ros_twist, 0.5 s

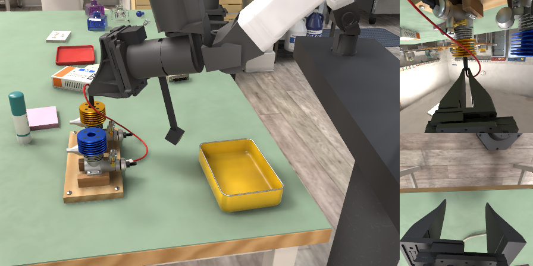R 398 -295 59, 0 4 -100, -6 100 4, 75. L 647 166 123, 91 -32 -26, 32 95 -2, 7. Camera 505 824 435, -5 -86 -51, -100 3 4

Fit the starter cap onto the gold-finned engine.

right_twist: {linear: {x: 0.000, y: 0.000, z: 0.000}, angular: {x: 0.00, y: 0.00, z: 0.00}}
right_gripper: {position: 0.075}
left_twist: {linear: {x: -0.001, y: 0.000, z: -0.024}, angular: {x: 0.01, y: 0.04, z: 0.00}}
left_gripper: {position: 0.000}
